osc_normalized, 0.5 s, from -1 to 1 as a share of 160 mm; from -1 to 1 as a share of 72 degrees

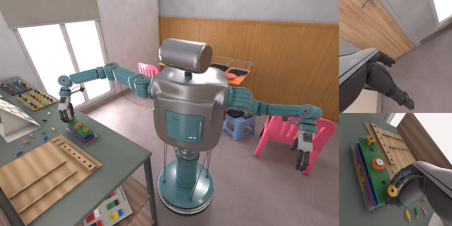R 236 -694 85, 0 1 -100, 96 27 0, 34, tips 15 22 124, 24 71 125, 7 71 125. L 145 540 49, 0 0 -100, -100 0 0, 96, tips 15 12 123, 21 -106 124, 4 -106 125. Base. Camera 837 151 676, -79 -27 -56, -31 95 -1

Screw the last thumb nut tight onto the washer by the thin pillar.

[-0.005, 0.001, 0.004, 0.005, -0.007, 0.617, 0.30, 0.000, 0.000, 0.000, 0.000, 0.000, 0.000, 0.000, 0.000, 0.000, 0.000, 0.000, 0.000, 0.000, 0.000, 0.000, -1.00, 0.000, 0.000, 0.000, 0.000, 0.000, 0.000, 0.000, 0.000, 0.000, 0.000, 0.000, 0.000]
